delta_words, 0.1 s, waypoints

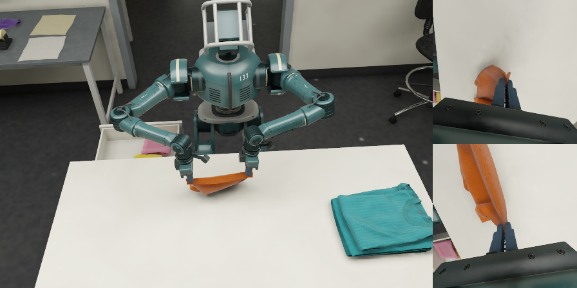R -159 1333 1120, 8 100 2, 2 1 -100, 4. L 78 1332 1147, -8 100 -1, 11 0 -99, 4. Base. Camera 2281, -3 71 70, 100 4 0

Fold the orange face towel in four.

R right 6 up 31 away 16 cw 4 close 2 L right 6 up 31 away 13 tipaway 0 close 1 B500500500
